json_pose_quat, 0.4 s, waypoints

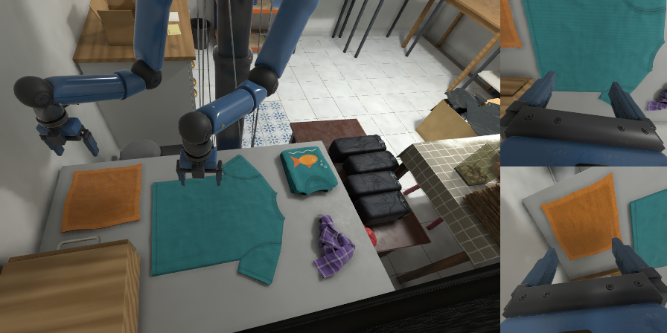R 409 -496 243, 0 0 -100, 0 100 0, 94. L 522 -104 254, 0 0 -100, 0 100 0, 94. Base. Camera 934 -43 900, -58 11 -81, 5 99 10
{"right": {"position": [0.409, -0.496, 0.243], "rotation": [0.000, 0.000, -1.000, -0.001], "gripper": 0.094}, "left": {"position": [0.522, -0.104, 0.254], "rotation": [0.000, 0.000, -1.000, -0.001], "gripper": 0.094}, "base": [0.000, 0.000, 0.000]}

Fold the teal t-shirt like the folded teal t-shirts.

{"right": {"position": [0.409, -0.494, 0.244], "rotation": [0.000, 0.000, -1.000, 0.000]}, "left": {"position": [0.522, -0.103, 0.254], "rotation": [0.000, 0.000, -1.000, 0.000]}, "base": [-0.002, -0.011, -0.101]}
